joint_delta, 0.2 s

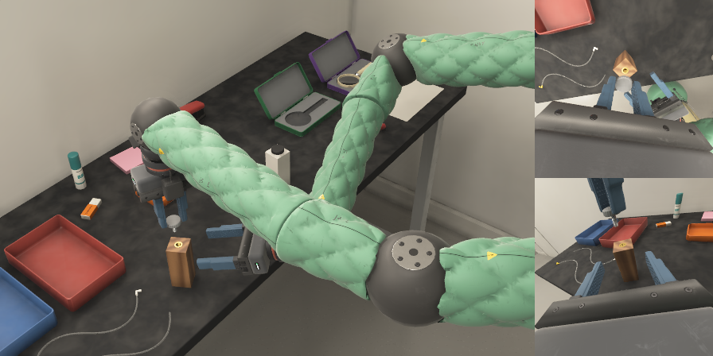R joints 64 49 -90 110 -15 -75 -80, 871 -264 99, 95 -24 -21, -24 -97 0, 72. L joints 83 -11 -82 44 78 -91 164, 932 -277 174, 0 0 -100, -93 -36 0, 29. Torso joints 742. Camera 823 632 986, -6 -77 -63, -99 10 -3

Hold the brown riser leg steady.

R500499500500501500500500 L500500500499500500499472
